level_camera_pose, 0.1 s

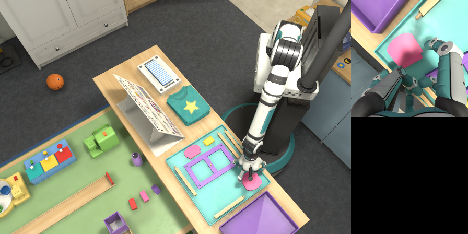R 319 1454 489, 10 98 -18, -47 20 86, 39, tips 0 28 100, 60 -20 147, 16 22 108, -16 22 108, -60 -20 147. Base. Camera 1518, -3 87 48, 100 3 0
R580864372510598482453520586039t500500500i500500500m500500500r500500500l500500500 B500500500

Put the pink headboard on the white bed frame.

R582866369510598481454522586039i500500501r500499501
